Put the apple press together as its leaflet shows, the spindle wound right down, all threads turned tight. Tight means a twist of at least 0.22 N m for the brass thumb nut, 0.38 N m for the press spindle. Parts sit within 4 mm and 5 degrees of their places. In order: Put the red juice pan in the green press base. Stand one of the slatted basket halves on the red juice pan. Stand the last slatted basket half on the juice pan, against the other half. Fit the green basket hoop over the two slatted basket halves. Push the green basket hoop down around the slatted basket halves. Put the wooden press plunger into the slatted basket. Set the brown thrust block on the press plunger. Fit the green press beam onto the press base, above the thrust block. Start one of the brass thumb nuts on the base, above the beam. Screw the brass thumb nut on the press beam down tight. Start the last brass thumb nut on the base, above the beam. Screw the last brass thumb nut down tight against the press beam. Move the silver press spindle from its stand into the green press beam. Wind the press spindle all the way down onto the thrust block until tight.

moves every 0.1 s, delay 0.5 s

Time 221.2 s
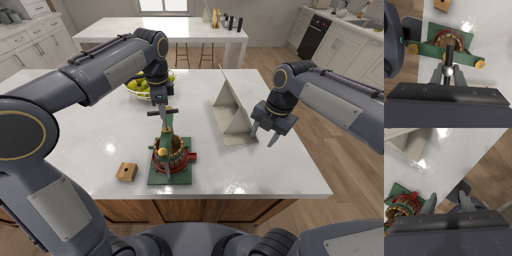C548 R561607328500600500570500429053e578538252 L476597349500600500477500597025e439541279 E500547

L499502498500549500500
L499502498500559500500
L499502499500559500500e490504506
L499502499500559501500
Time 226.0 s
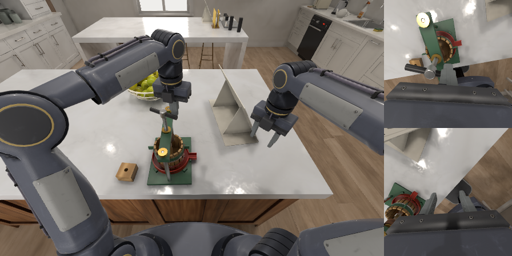C548 R561607328500600500570500429053e578538252 L486597347500600500596500472000e436545286 E500547

L474500520
L483500527
L493500530
L504501530
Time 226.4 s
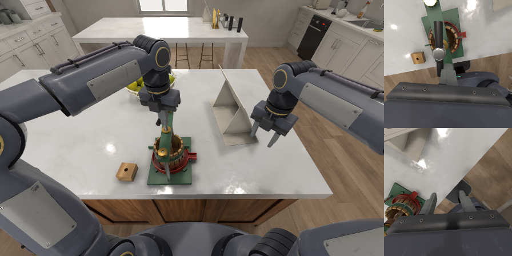C548 R561607328500600500570500429053e578538252 L476598339501600501596500472000e429542275 E500547

L514500527
L524500520
L530500511
L533500500
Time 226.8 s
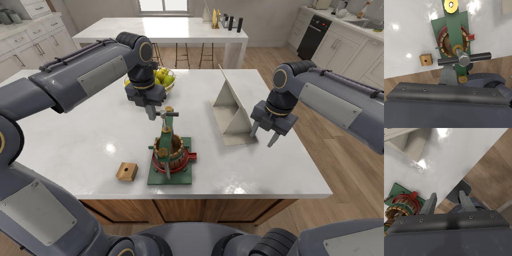C548 R561607328500600500570500429053e578538253 L466598347500600500596500472000e428543278 E500547

L531500489
L526500479
L519500472
L508500468
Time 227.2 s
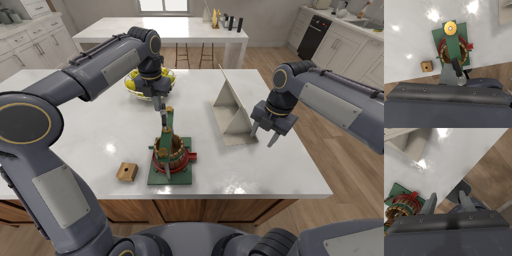C548 R561607328500600500570500428053e578538252 L471598358500600500596500472000e434548289 E500547

L498500467e486492479
L487499469
L478500474
L471500484
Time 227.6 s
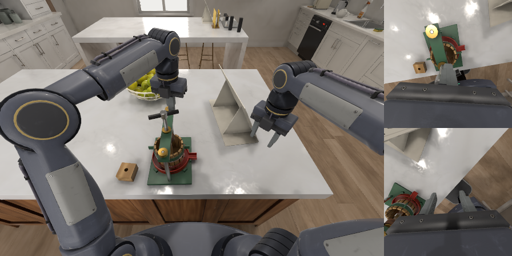C548 R561607328500600500570500429053e578538252 L484599355500600500596500472000e439547291 E500547

L467500495
L467500506
L472500513
L482500511
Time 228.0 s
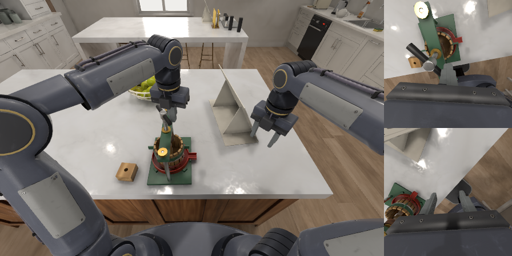C548 R561607328500600500570500428053e578538252 L483599342500600501596500472000e433543281 E500547

hold
hold
hold
L497499512
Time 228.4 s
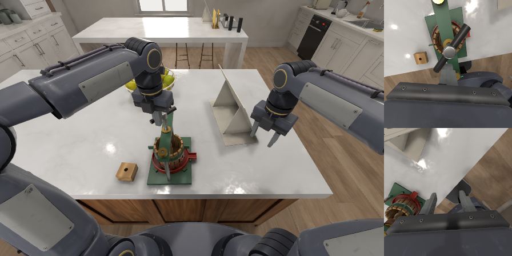C548 R561607328500600500570500429053e578538252 L471599340501600501596500471000e428542274 E500547

L494500525
L500500532
L509500530
L519500524
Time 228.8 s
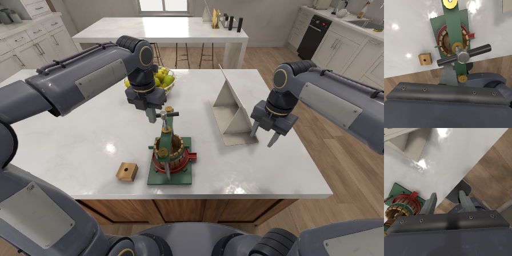C548 R561607328500600500570500428053e578538252 L467599343500600500596500472000e427542275 E500547

L527500515
L531500505
L532500495
L529500484
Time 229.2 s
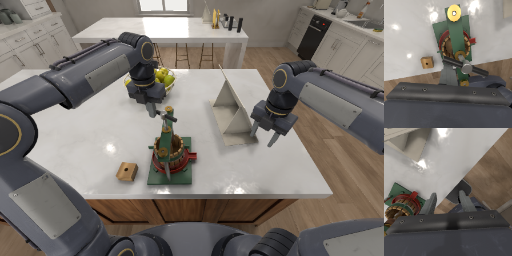C548 R561607328500600500570500429053e578538252 L466599352500600500596500472000e429545283 E500547

L524500475
L513500470
L503500466
L491500468
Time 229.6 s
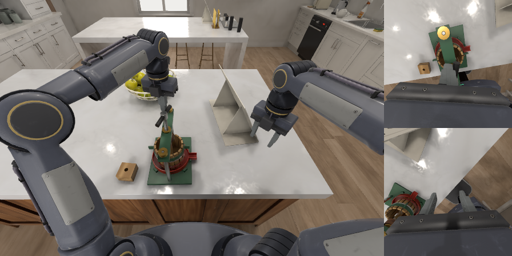C548 R561607328500600500570500428053e578538252 L476600359500600500596500472000e436548292 E500547

L482499472
L474500480
L469500489
L467500501
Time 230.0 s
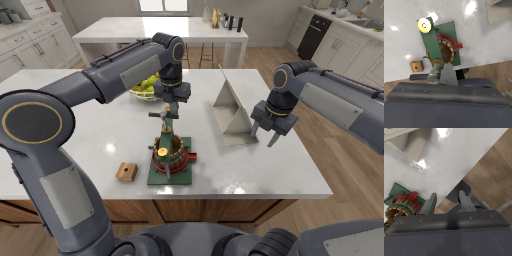C548 R561607328500600500570500429053e578538252 L486600350500600501596500472000e438546288 E500547

L468500511
L475500520
L483500527
L494501531
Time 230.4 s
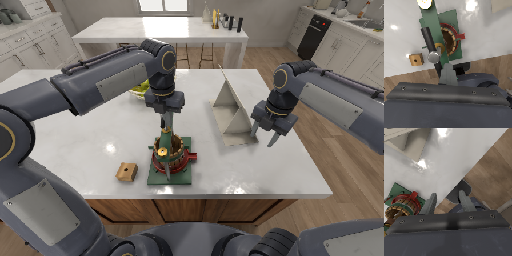C548 R561607328500600500570500429053e578538252 L479600339500600501596500472000e431542277 E500547

L505501531
L516500526e511512529
L524500520
L529500510
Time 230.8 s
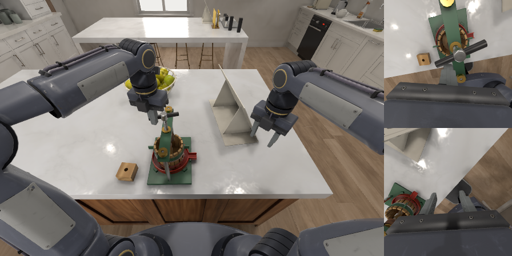C548 R561607328500600500570500429053e578538252 L467600343500600500596500472000e428542275 E500547

L532500500
L531499489
L528499480
L518500472
